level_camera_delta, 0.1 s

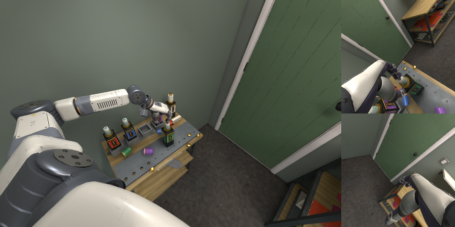R 587 373 -4, 0 100 0, 53 0 85, 96, tips 15 -12 123, 21 106 124, 4 106 125, -13 107 122, -28 104 102. L -45 503 456, 2 100 1, -96 2 -27, 34, tips 15 -23 124, 23 -72 125, 6 -72 125, -10 -40 66, -21 -39 60. Base. Head 32 44. Camera 765, 0 69 72, 100 0 0

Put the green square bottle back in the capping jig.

R500500500500500500500 L527504517499496502503t500502500i500499500m500499500r500500500l500500500 B500500500
